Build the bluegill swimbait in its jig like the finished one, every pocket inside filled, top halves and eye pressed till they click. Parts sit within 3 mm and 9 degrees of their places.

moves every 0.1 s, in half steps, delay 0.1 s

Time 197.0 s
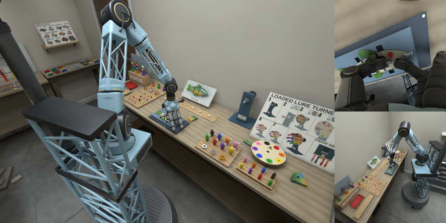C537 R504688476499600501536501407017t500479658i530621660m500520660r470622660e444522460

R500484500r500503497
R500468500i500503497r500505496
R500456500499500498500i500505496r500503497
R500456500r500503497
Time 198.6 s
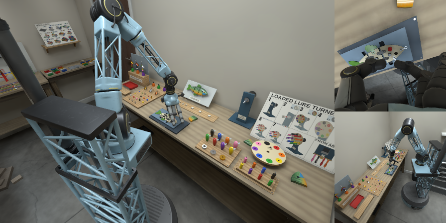C537 R504675476500600500536500407018t500478658i530625657m500520660r470625657e438513454

R500444500e495450491
R500448500e494452494
R500456500e497456499
R500460500e501458502
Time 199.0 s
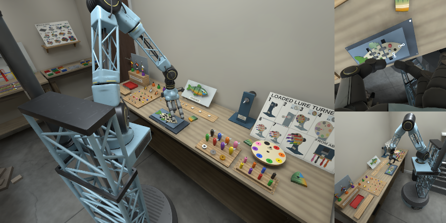C537 R504664476500600500536500407018t500478658i530625656m500520660r470625657e437503453

R500456500e500456500
R500454500e499454498
R500456500e500456500
R500460500e501458502
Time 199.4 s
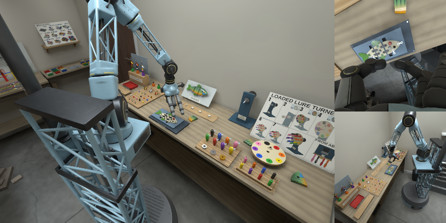C537 R504656476500600500536500407018t500478658i530625656m500520660r470625657e437495453

R500458500e498456501
R500458500e500456500
R500456500e499456498
R500458500e500458500
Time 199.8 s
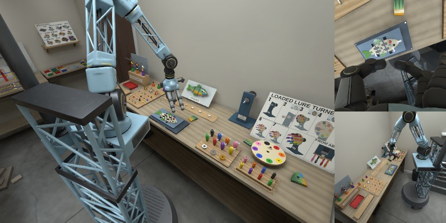C537 R504647476500600500536500407018t500478658i530625656m500520660r470625657e437486453

R500460500e499458503
R500460500e499458503
R500458500e500458500
R500456500e499456498
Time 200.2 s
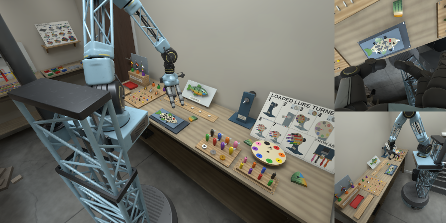C537 R504639476500600500536500407018t500478658i530625656m500520660r470625657e437477453

R499456498e499456498
R500458500e500458500
R500458500e500458500
R502460499e501458502
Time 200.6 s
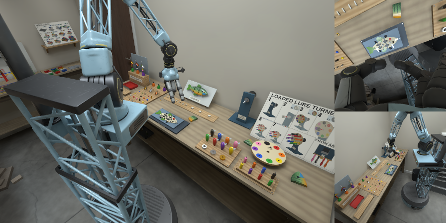C537 R504630476500600500536500407018t500478658i530625656m500520660r470625657e437469453

R502466499e504460507
R500476500e506468511
R500486500e504482507
Re501494502
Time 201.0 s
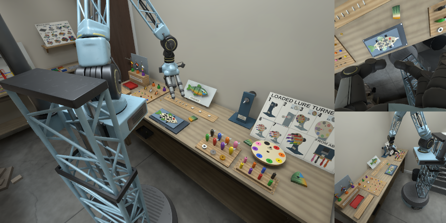C537 R504624476500600500536500407018t500478658i530625656m500520660r470625657e438463454

hold
hold
hold
R500500500t500506507i500493506m500492503r500493506
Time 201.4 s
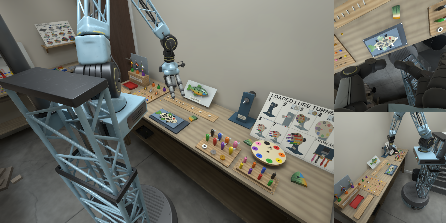C537 R504623476500600500536500407018t500478658i530625656m500520660r470625657e438463454

Rt500511506i500482513r500482513
Rt500510505i500482513m500492502r500482513
Rt500506503i500481512m500492502r500481512
Rt500503503i500481510m500493502r500481510
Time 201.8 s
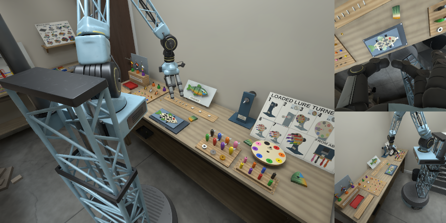C537 R504624476500600500536500407000t500487665i530606670m500510664r470606671e438463454

Rt500501502i500480509m500496503r500480509
Rt500500502i500480508m500500504r500480508
Ri500479507m500502504r500479507
Rt500500501i500479506m500503504r500479506
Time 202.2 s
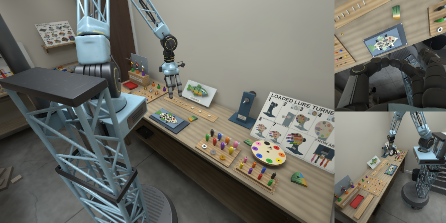C537 R504624476500600500536500407000t500487668i530581681m500509669r470581682e438463454

Ri500479504m500503504r500479504
Rt500499501i500479503m500504504r500479503
Rt500497503i500479502m500504504r500479502
Rt500495505i500479501m500504504r500479501
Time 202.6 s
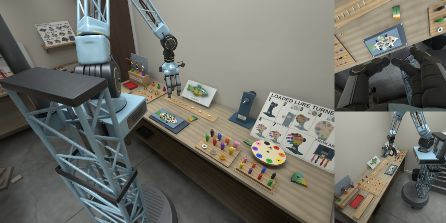C537 R504624476500600500536500407006t500485671i530555686m500514674r470554686e438463454

Rt500494505i500479499m500504504r500479499 B500500502
Ri500483498r500479498 B500500507
Ri500487498r500479497 B500500514
Ri500490497r500480496 B500500523
